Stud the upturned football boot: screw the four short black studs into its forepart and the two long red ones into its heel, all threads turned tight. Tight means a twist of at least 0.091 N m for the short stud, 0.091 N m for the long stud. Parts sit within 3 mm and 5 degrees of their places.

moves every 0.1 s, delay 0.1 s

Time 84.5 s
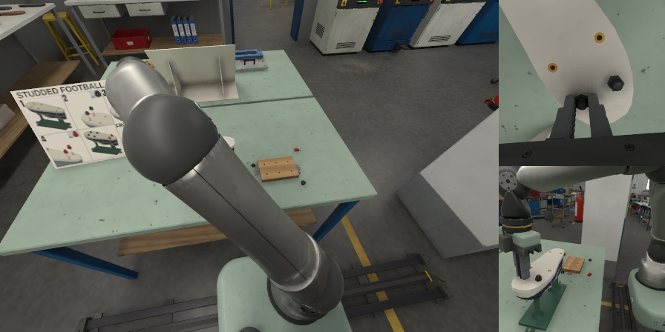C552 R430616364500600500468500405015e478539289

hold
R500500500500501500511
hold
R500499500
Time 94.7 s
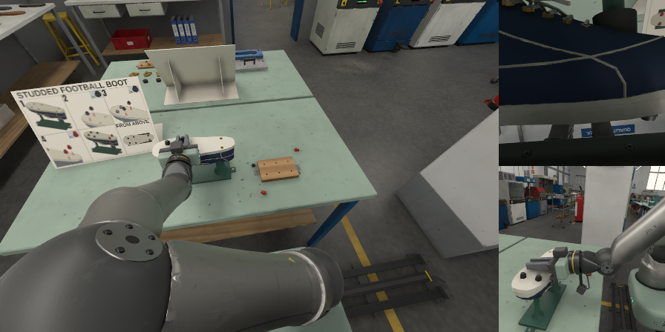C552 R443614369482518597402500482017e473539252

hold
hold
Re503498504
R500501500e510491515
Re515486524
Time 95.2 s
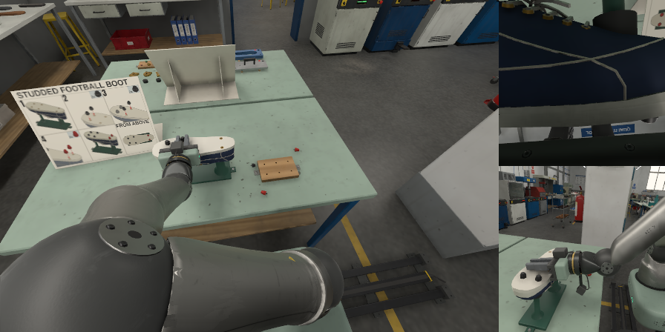C552 R443614369482518597402500482017e475538255

Re517486526
Re517488526
Re516490525
Re515492523
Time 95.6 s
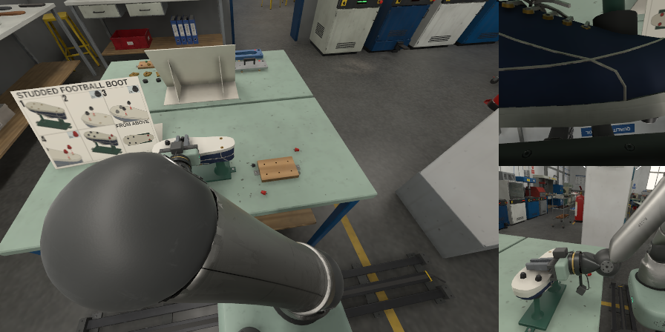C552 R443614369482517597402500482017e482532265

Re514493522
Re513494521
Re512496520
Re512497519
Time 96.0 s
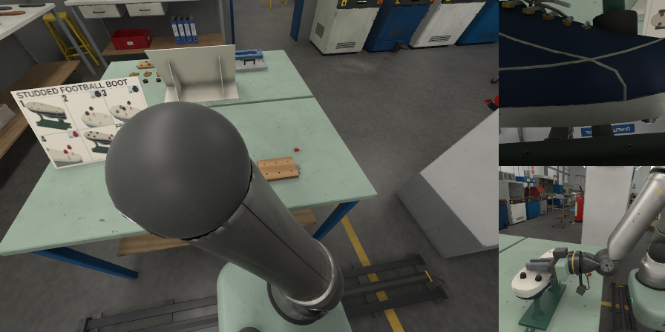C552 R443614369482517597402500482017e488530274

Re511497518
Re510498518
Re510499517
Re510499517
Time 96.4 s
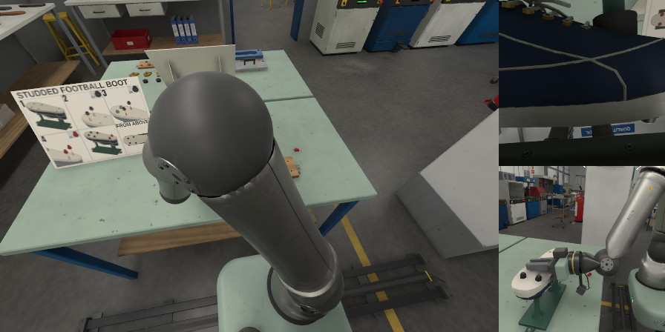C552 R443614369482517597402500482017e493529282

Re510500517
Re510500517
Re510501517
Re509501517
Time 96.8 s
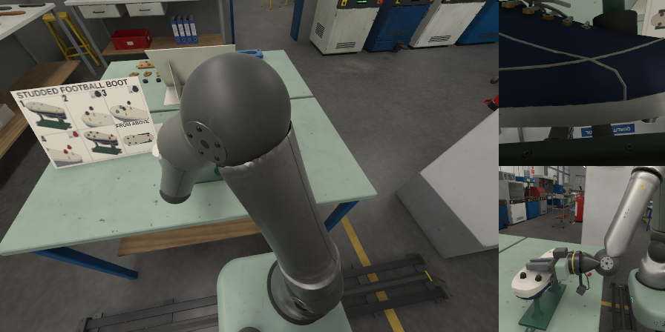C552 R443614369482518597402500482017e497528289

Re509502517
Re510503517
Re511503518
Re511504519
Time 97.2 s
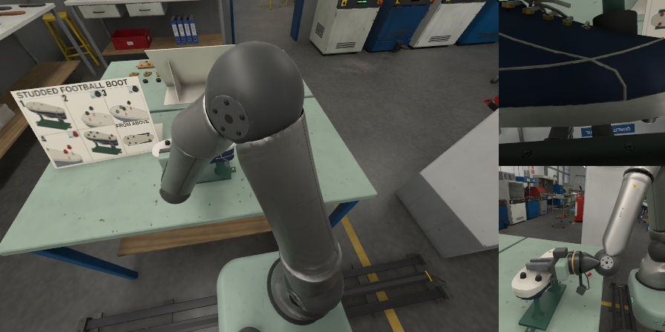C552 R443614369482518597402500482017e502529296

Re511505520
Re511506521
Re511507522
Re512508524
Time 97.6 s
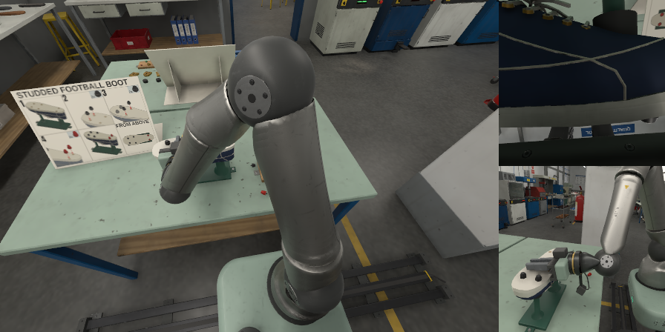C552 R443614369482517597402500482017e507531305

R500501500500500500510e511508520
R500500500e505503508
R500499500499500499500e501498496
R500499499495500499500
